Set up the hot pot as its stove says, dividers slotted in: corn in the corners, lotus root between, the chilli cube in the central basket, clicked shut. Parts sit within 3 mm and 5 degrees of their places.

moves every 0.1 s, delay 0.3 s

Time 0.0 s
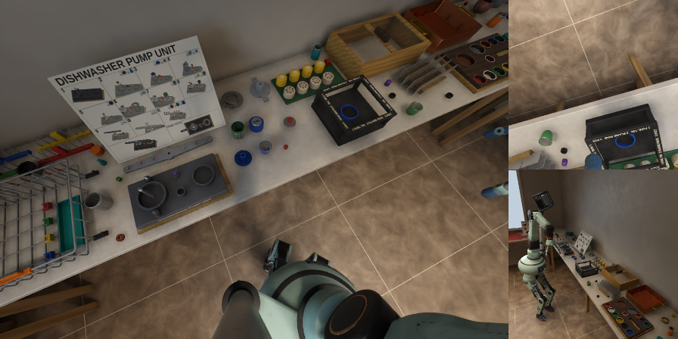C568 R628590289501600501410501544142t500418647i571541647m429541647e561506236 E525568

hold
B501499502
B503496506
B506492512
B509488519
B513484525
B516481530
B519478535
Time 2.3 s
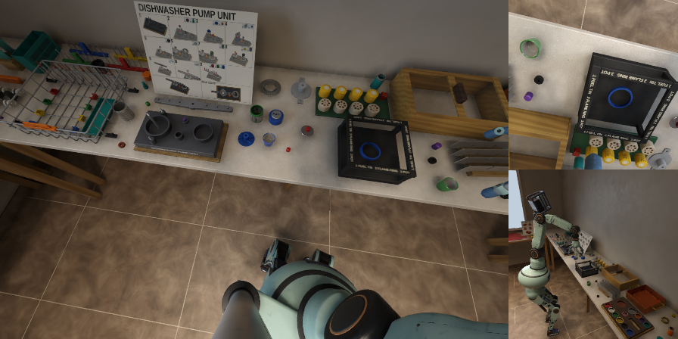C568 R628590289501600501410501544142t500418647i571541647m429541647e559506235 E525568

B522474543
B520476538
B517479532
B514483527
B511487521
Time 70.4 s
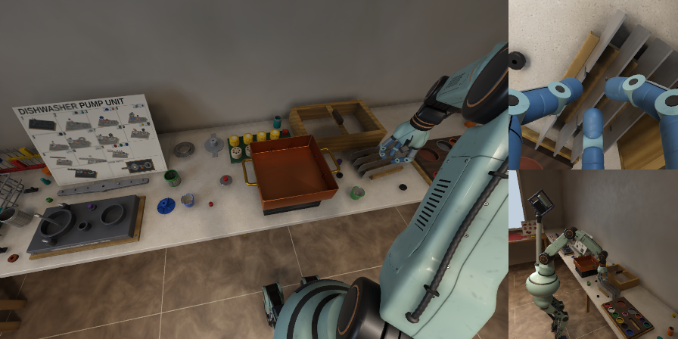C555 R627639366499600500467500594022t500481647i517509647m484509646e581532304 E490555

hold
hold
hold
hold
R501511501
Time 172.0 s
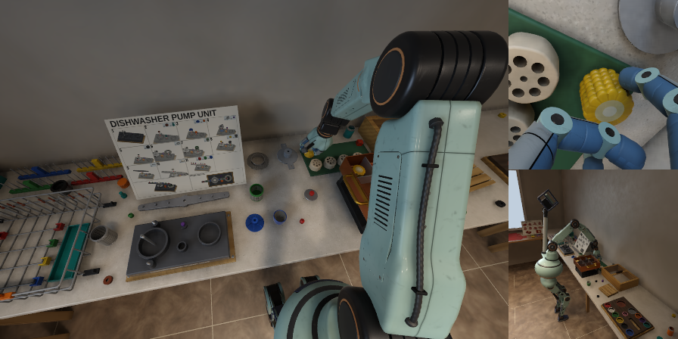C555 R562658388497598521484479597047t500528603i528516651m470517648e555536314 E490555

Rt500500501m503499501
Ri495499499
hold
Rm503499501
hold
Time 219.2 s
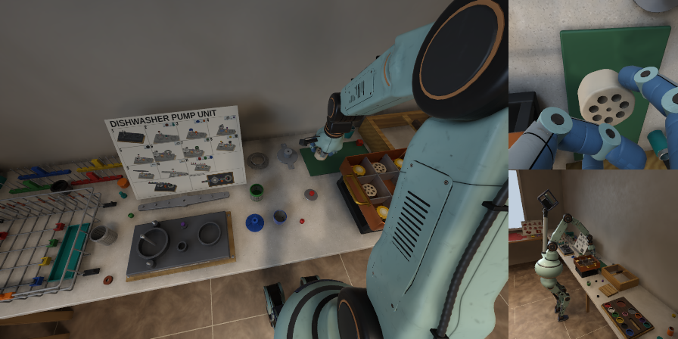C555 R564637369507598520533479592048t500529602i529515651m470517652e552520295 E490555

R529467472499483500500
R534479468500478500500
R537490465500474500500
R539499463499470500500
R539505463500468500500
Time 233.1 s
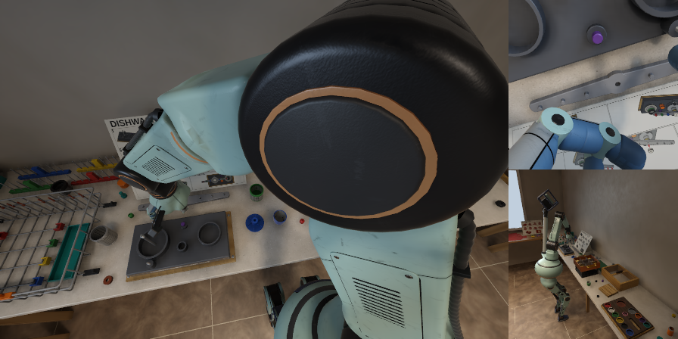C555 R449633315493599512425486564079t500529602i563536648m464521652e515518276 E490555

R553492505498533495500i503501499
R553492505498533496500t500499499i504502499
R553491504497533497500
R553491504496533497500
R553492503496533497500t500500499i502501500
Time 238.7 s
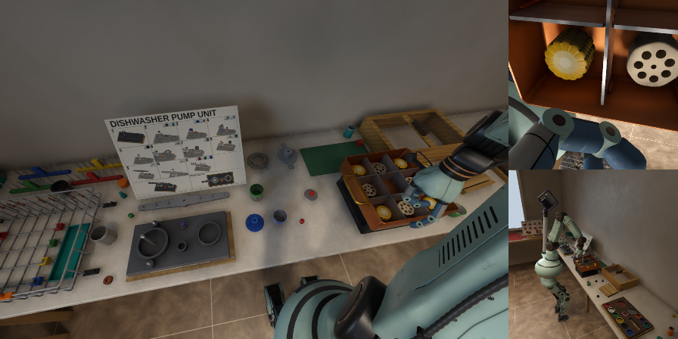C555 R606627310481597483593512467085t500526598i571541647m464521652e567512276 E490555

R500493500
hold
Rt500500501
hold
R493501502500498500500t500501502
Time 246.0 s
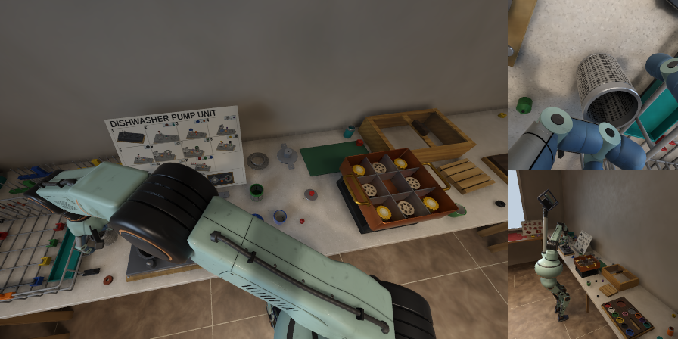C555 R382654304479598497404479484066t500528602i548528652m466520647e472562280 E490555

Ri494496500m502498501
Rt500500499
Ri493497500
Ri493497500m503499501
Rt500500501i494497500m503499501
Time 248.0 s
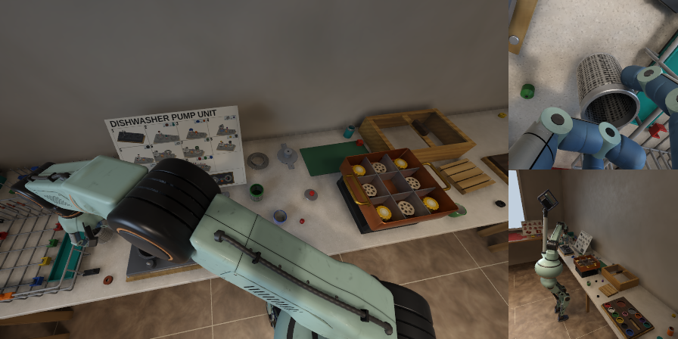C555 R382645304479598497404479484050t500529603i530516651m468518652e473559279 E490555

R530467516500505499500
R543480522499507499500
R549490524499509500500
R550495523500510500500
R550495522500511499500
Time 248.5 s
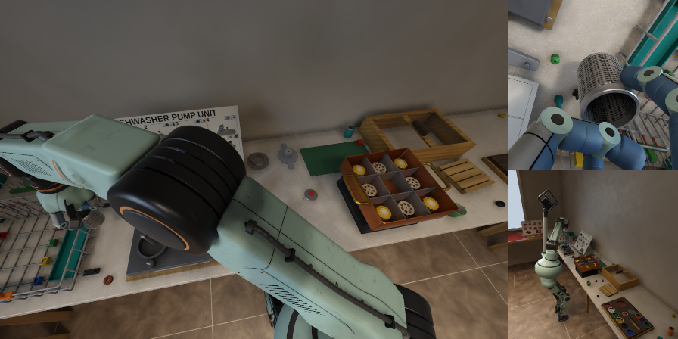C555 R391622309479598498403479489050t500528603i530516651m468518652e482545279 E490555

R551495521500513499500
R551495520500514499500
R551495520500515499500
R552496519500516499500
R552496517500516499500
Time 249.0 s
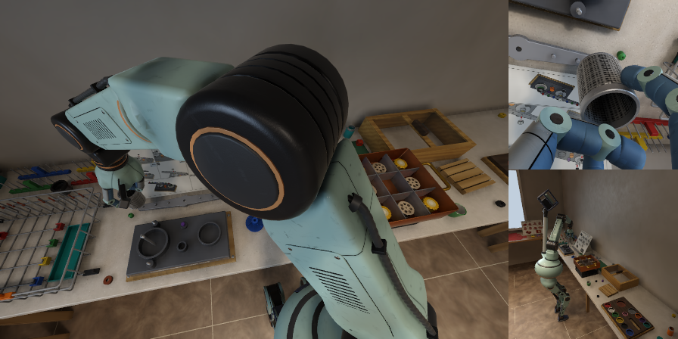C555 R419619321478598502403478510050t500529603i530516651m468518652e502528281 E490555

R553495516500517499500
R552495515500518500500
R552495514500519500500
R553495513500520499500
R553495512500520499500
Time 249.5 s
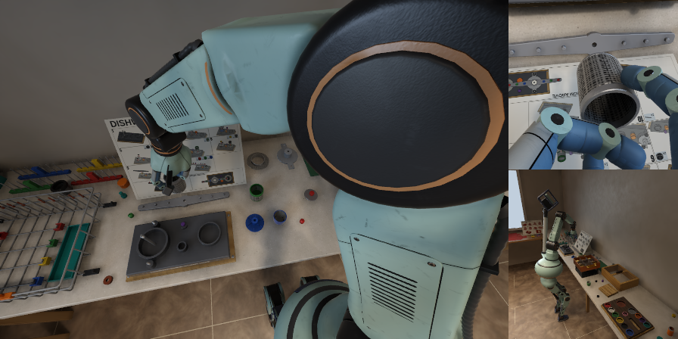C555 R448617330480598508411478539050t500529603i530516651m468518652e521517279 E490555

R554495511500521499500
R554495510500521499500
R554495509500521499500
R554496508500521498500
R554496507500521498500
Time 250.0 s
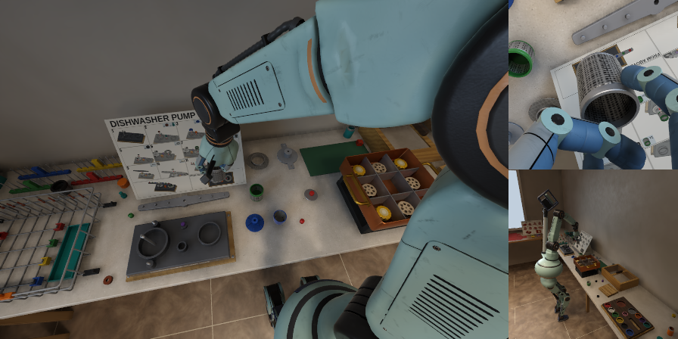C555 R478614337484598515432478570050t500528603i530516651m468518652e536511272 E490555

R554495506500521499500
R554495505500521499500
R554495504500521499500
R554495503500520499500
R555495502500520499500
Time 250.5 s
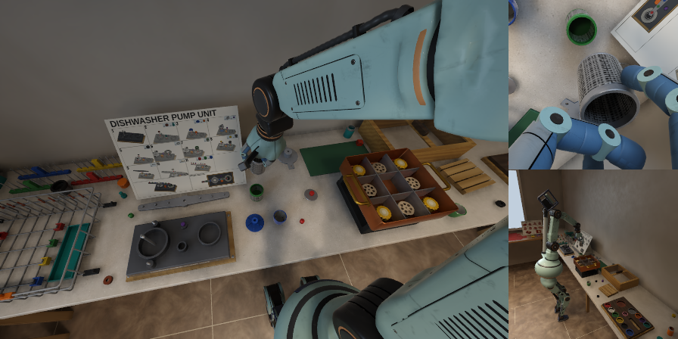C555 R508612341491598519464479591050t500528603i530516651m468518652e546507262 E490555

R555496501500520499500
R555496500500519499500
R554497498500518499500
R555497497500518498500
R555499497500517498500
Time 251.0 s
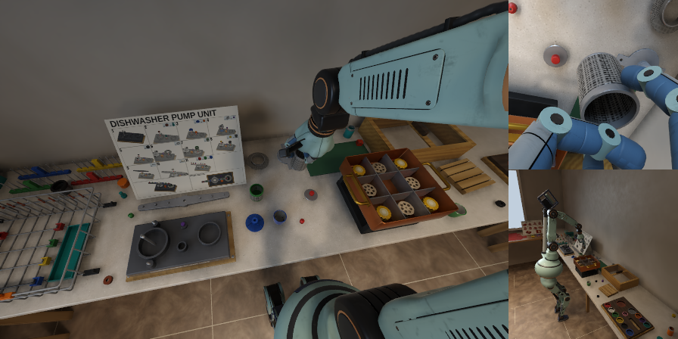C555 R538610341499598521501479598050t500529603i530516651m468518652e550506254 E490555

R555501496500516499500
R555502495500515499500
R555502493500514499500
R555503492500513499500
R555505492500511499500
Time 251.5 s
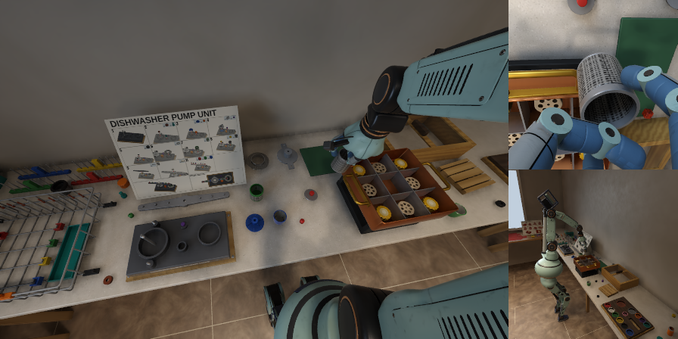C555 R569609339506598520532479592050t500529603i530516651m468518652e548506252 E490555

R553506492499510499500
R552506491499509499500
R544505492500507499500
R532503494500504499500
R519502496500502499500
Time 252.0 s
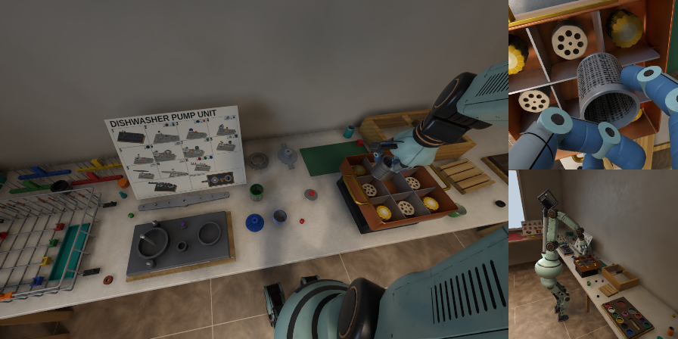C555 R598612333510598518552479583050t500528603i530516651m468518652e549506259 E490555

R509501499
R502500500
hold
hold
R500507499
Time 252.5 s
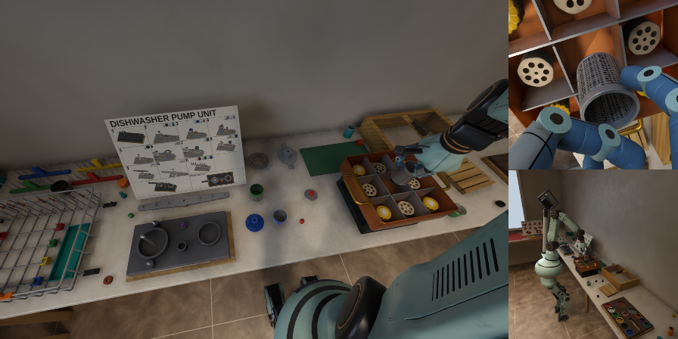C555 R611613331512598518556479580050t500529603i530516651m468518652e554507264 E490555

R501514498
R501518499
R500521500
R500524500
R500524500
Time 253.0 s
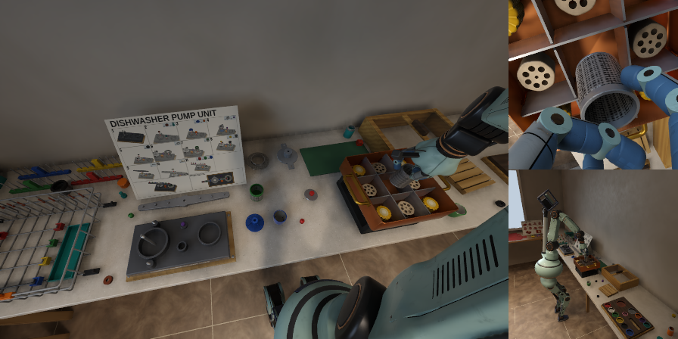C555 R611617330512598517556479580050t500529603i530516651m468518652e555508265 E490555

R500520500
R499514500
R499510499
R500508499
hold
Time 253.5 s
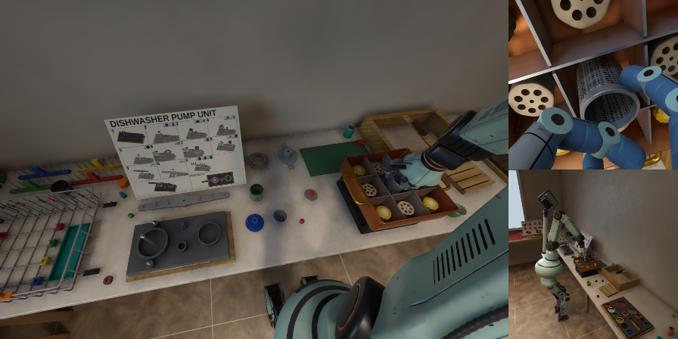C555 R611629330512598517556479580050t500528603i530516651m468518652e559510271 E490555

R500501500
hold
hold
Rt500500499i502501500m497501499
Ri504502500
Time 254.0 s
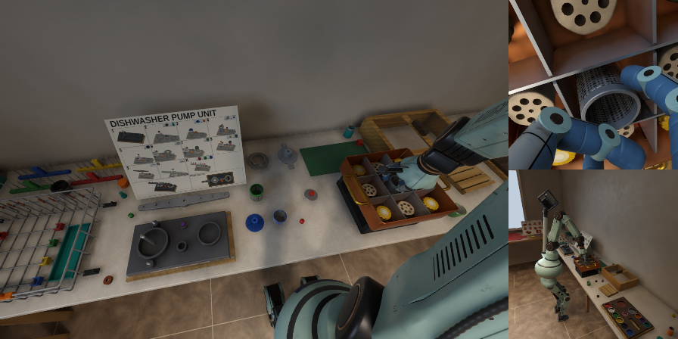C555 R611631330512598517556479580050t500528603i530516651m469518652e561510273 E490555

Ri504503500
Rm498501499
Rt500500501i502502499m498502499
Ri502502499m498502499
Ri502502499m498502499
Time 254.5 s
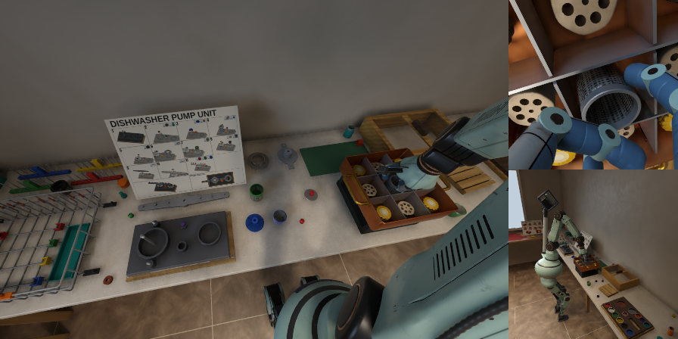C555 R611632330512598517556479580055t500529602i534518651m466519651e561510273 E490555

Rt500500499i502502499m498501499
Ri502502499m497501499
hold
Rt500500501m499501499
Rt500500501i500500499m500500499
R500499500m501500499
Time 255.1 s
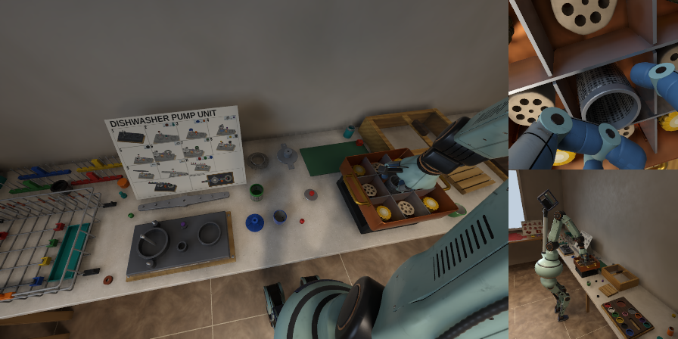C555 R611631330512598517556479580060t500529602i537521649m463522649e561510273 E490555

R500491501i499499499m501499499
R500481502t500500499i499499499m502499499
R501472509500502500500i499499499
R501469519500504500500i498499499m502499499
R502477534500509500500t500500501
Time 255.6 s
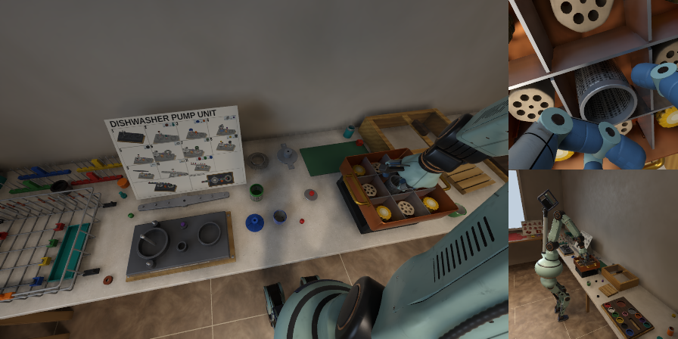C555 R611629330512598517556479580060t500529603i536521648m463521648e560510272 E490555

R503488546499514500500t500500501
R504495553499518500500
R503498553500520499500
R503501552501523499500
R503504551501524500500t500500499
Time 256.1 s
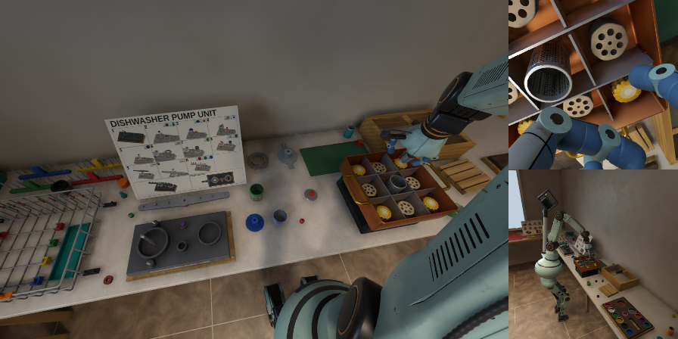C555 R612617347515598514569480570057t500529603i535520647m465520647e560511275 E490555

R503510551501523500500
R503516550501523499500
R503522547500521499500t500500501
R502528544500518500500t500500501
R503534540501515500500
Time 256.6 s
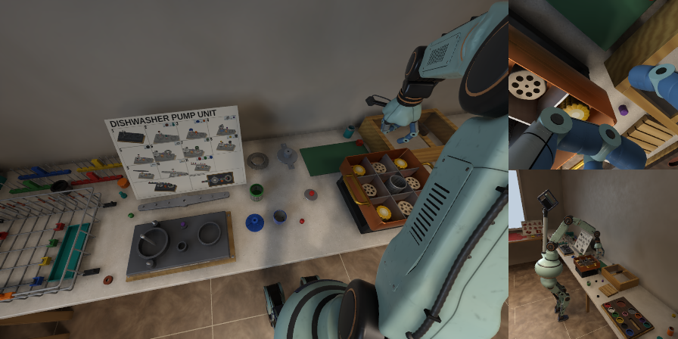C555 R614620375520598507591479535057t500529602i535520647m465520647e567522296 E490555

R503537536501513499500
R502537533501510499500t500500499
R501535530501507500500
R501528523501505500500
R502518515t500500501
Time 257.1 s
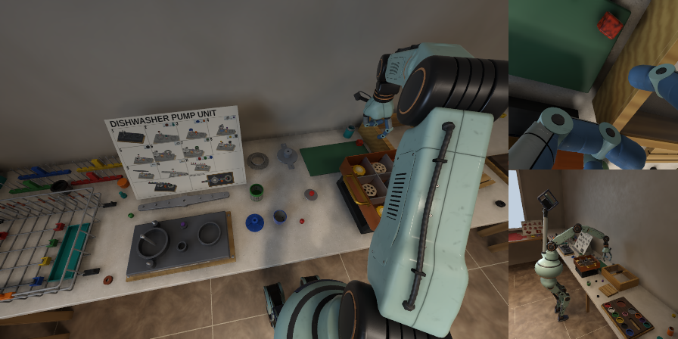C555 R616637397521598499598479505057t500529603i535520647m465520647e573545319 E490555

R501508507501501500500t500500501
hold
R500500500t500500499
hold
Ri496497500m504497500
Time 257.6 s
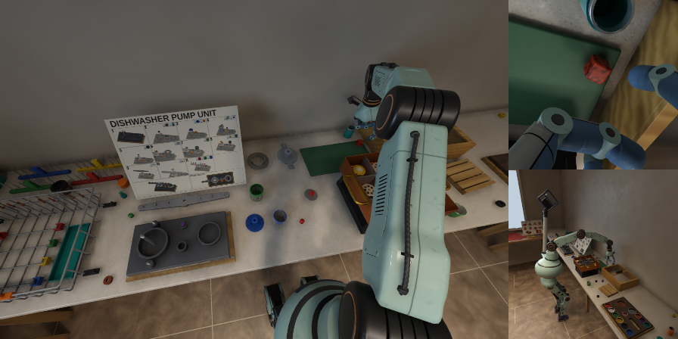C555 R616648406521598499598479498057t500529603i535520647m465520647e575563328 E490555

Rt500500501i497498501m503498501
Ri497498501m503498501
Ri496498500m504498500
Ri496498500m505498500
Rt500500499i495497499m505497499
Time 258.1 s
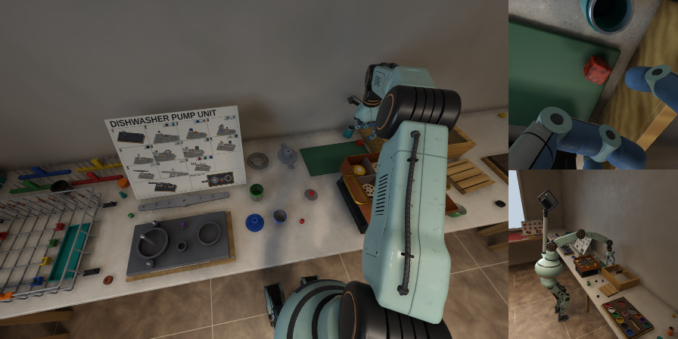C555 R616648406521598499598479498053t500529602i532518647m468518647e575562328 E490555

Ri496498500m504498500
Ri496498500m504497500
Ri496498500m504498500
Ri496497499m504497499
Ri496498499m503498499
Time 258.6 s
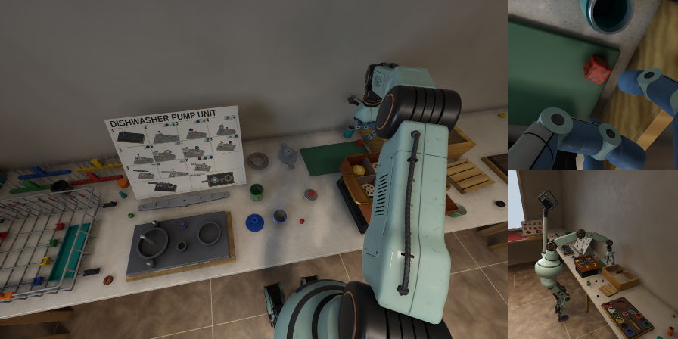C555 R616648406521598499598479498044t500529602i527515647m474515647e575562328 E490555

hold
hold
R502511500501500500500
R504522501
R504527501
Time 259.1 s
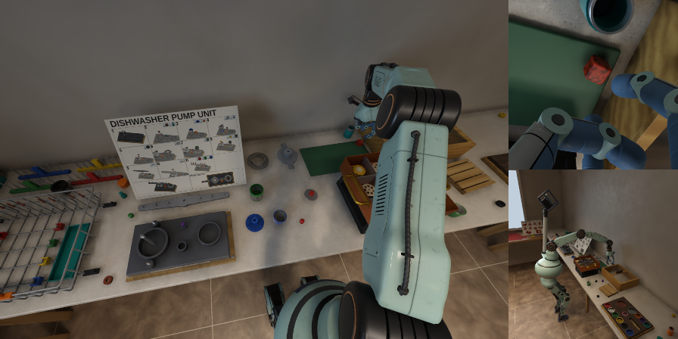C555 R616648406521598499598479498037t500529602i522513647m478513647e575562328 E490555

R502525500
R501519500
R500514500
R500508500
hold
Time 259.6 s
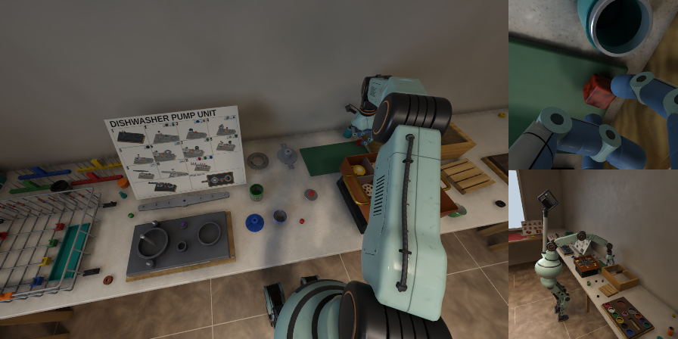C555 R618659406521598500598479498037t500529602i521513647m478512647e577567330 E490555

hold
hold
Ri498498501m503499501
hold
Ri498498501
Ri497499501m502498501
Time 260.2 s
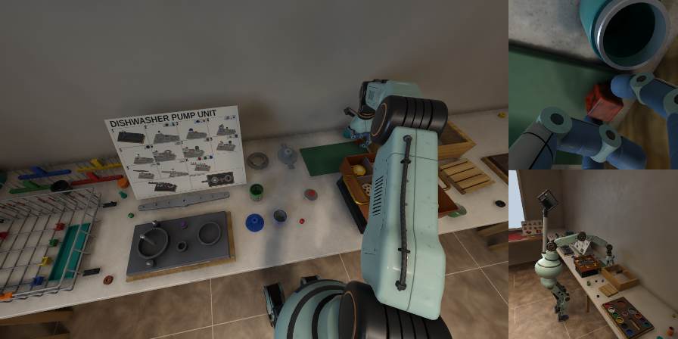C555 R618662406521598500598479498037t500529602i521513647m478512647e577569330 E490555

Ri497499500m502498500
Ri497499500m502498500
Ri497499500m503499500
hold
hold
R500490500
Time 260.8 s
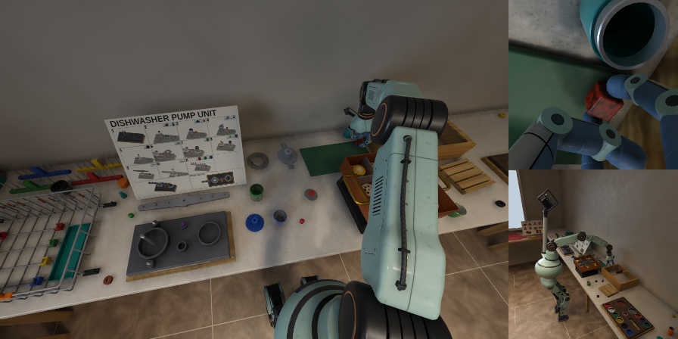C555 R618662406521598500598479498032t500529602i519510648m481510648e577569330 E490555

R500478500500499500500
R500466500
R500458497
R499454487
R498456477500499500500
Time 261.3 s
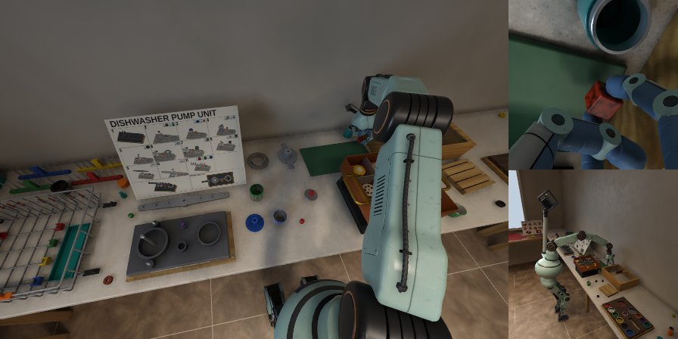C555 R618655406521598500598479499032t500529602i518510649m481510649e577567329 E490555

R497460467
R496465461499498500500
R496468458499497500500
R496471457500497500500
R495475454499496500500
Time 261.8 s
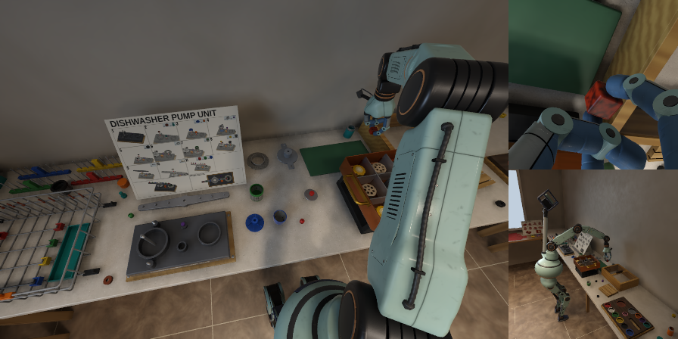C555 R616632395521598501598479500032t500529602i518510649m481510649e574546319 E490555

R495480451499495500500
R496487450499495500500
R495493449499496501500
R495500448499496501500
R495505448499496500500
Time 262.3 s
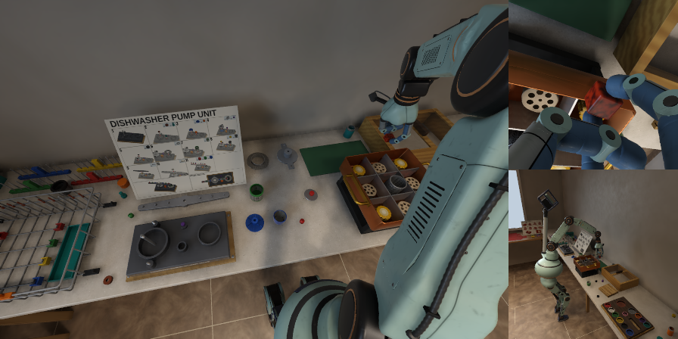C555 R614619370521598503597478508032t500529602i518510649m481510649e567524298 E490555

R495509451499497500500
R495510456499498500500
R497509465499498500500
R498506477
R499503489
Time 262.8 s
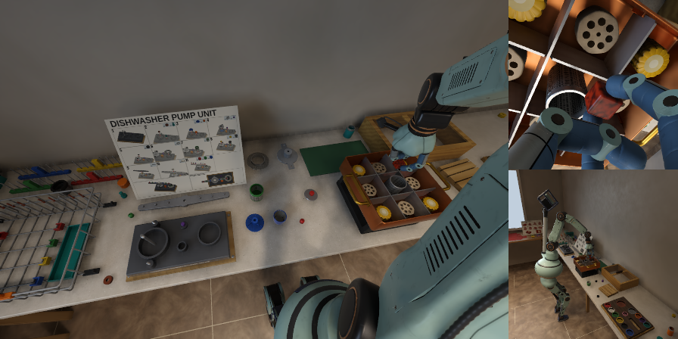C555 R611621342521598504597479515032t500529602i518510649m481510649e560512279 E490555

hold
R500500500
hold
R500501500
R501506500
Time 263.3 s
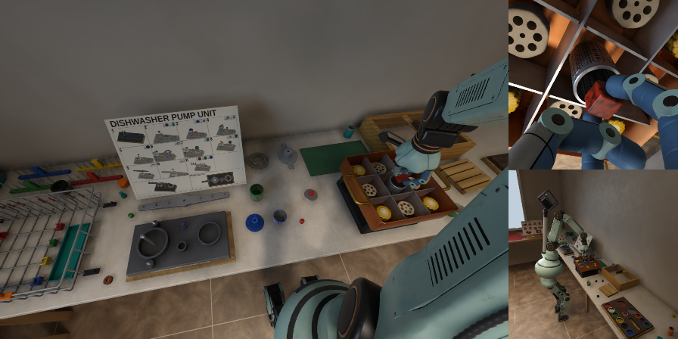C555 R610623333521598504596479517032t500529602i518510649m481510649e558510273 E490555

R502510499
R501508500
R500503500
hold
hold
Ri503501500m497502500
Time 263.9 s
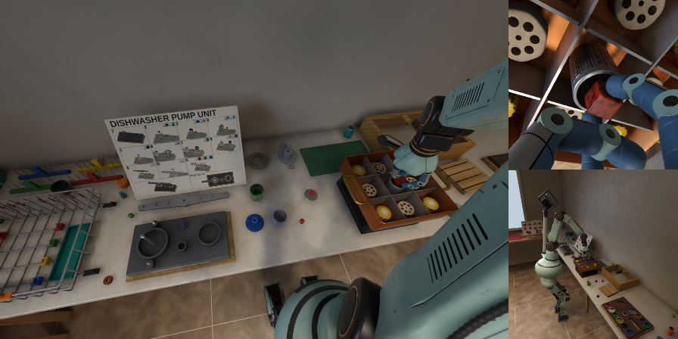C555 R610626333521598504596479517032t500529602i518510649m481510649e559511275 E490555

Ri505503502m494503502
Ri506504502m494503502
Ri506504502m494504502
Ri506504501m494504501
Ri506504501m494504501
Ri506504501m494504501
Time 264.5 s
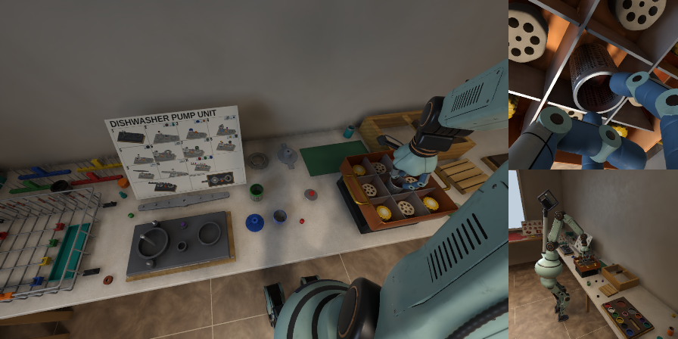C555 R610626333521598504596479517038t500529602i522512650m477513650e559511275 E490555

Ri506504501m494504501
Ri506504501m494504501
Ri506504501m494504501
Ri506504501m494504501
Ri507503500m494504500
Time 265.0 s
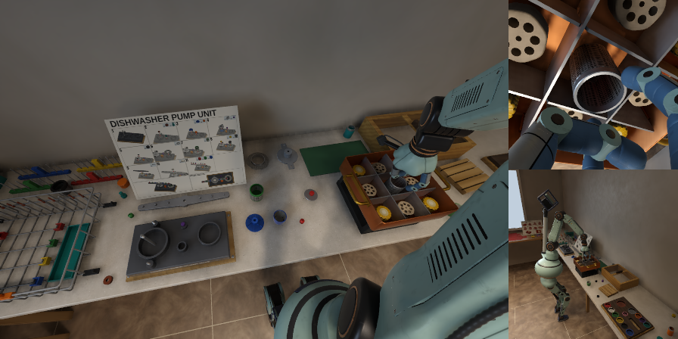C555 R610626333521598504596479517051t500529602i531518652m468518652e559511275 E490555

R500499500t500499500i502501500m498501500
R500491500i502501500m498501500
R500481500i502501500m498501500
R500471500
R500465501t500501500i502501500m498501500
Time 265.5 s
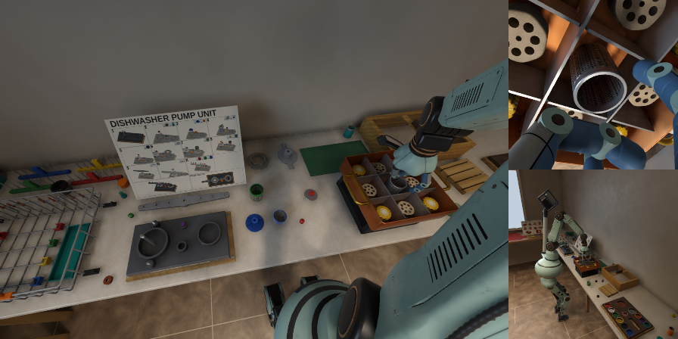C555 R610626333521598504596479517064t500529602i539523653m460523653e559511275 E490555

R500469501500500501500i502501500m498501500
R500477500i502501500m498501500
R500488500t500499500i502501500m498501500
Ri502501500m498501500
Ri502501500m498501500
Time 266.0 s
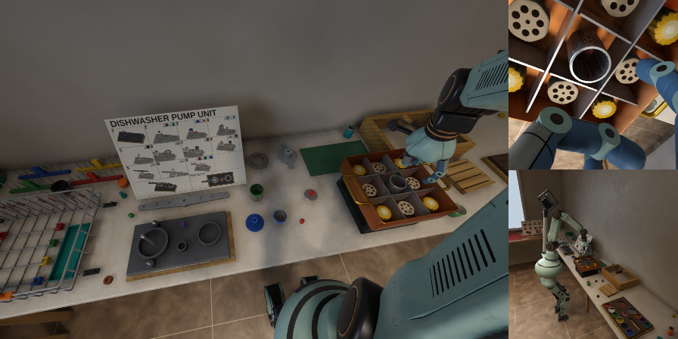C555 R610611333520598504596479517067t500528602i541524653m458524653e555508268 E490555

Ri502501500m498501500
R498501501t500490518i516509495m484509495
R489502502t500453543i512507494m488507494
R478504503500499501500t500449541
R465507505499497503500i499500497m500500497
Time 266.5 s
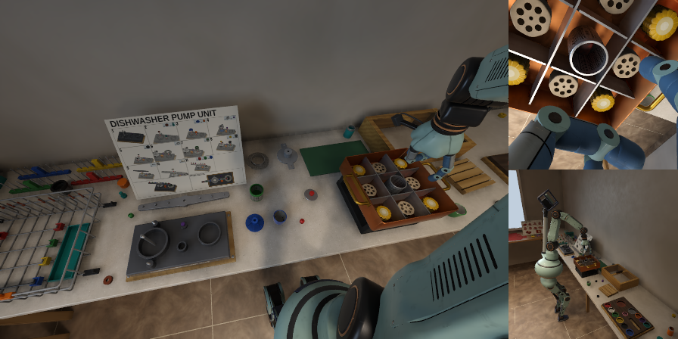C555 R610608333520598504596480517071t500527602i544525653m455526653e554508266 E490555

R455509507499496505500i493496499m506496499
R451511507499495506500i491495499m509495499
R450513507498494507500t500470500i491494499m509495499
R451515508498494508500t500483500i490494500m510494500
R451518508498495507500t500500499i489494500m511494500
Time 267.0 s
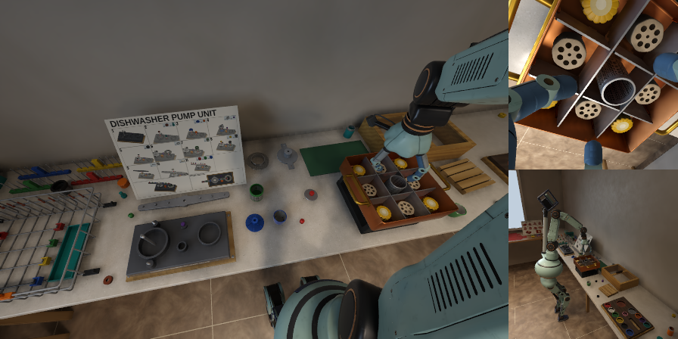C555 R593612336515599504596484521079t500476647i550529647m448530647e552508265 E490555

R451520507498495507500i489494500m511494500
R454522507498496506500t500512500i490494500m510494500
R462531506499497504500i490494500m510494500
R472540504500498503500t500505500i490494500m510494500
R485545502t500504500i490494500m510494500
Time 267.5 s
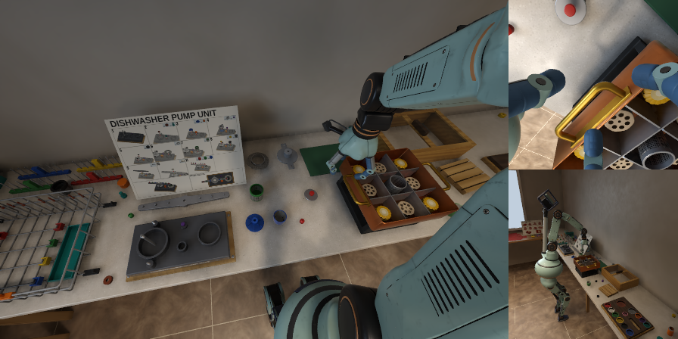C555 R566621340504600501595496531061t500468646i535521646m463521647e551509269 E490555

R495545501t500505499i496498499m504498499
R500537499t500513495i487492494m513492494
R501524499t500502499i497498499m503498499
R500512499t500508497i488493496m512493496
Rt500493503i504503503m497502503
